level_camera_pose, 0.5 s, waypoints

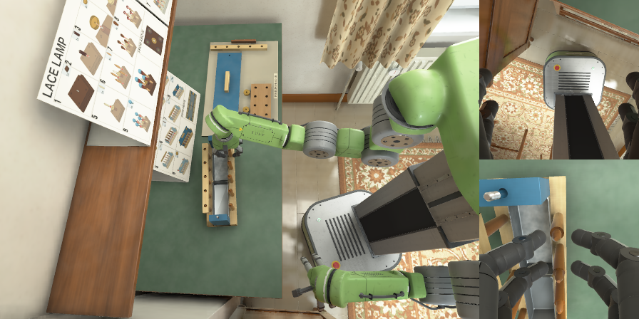R -129 1079 421, -2 100 0, 100 2 4, 24, tips 18 -20 147, 18 20 146, -18 20 146, -18 -20 147. L 156 1036 -40, 0 100 0, -27 0 96, 126, tips 18 74 147, 18 -74 147, -18 -74 147, -18 74 147. Base. Camera 1213, -8 94 33, 100 8 0
R468770355498600500600502504024t500500500i500500500m500500500r500500500 L539759240500600500473500596126t500500500i500500500m500500500r500500500 B500500500

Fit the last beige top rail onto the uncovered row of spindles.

R476765373500600500599500487024i500501500m500499500
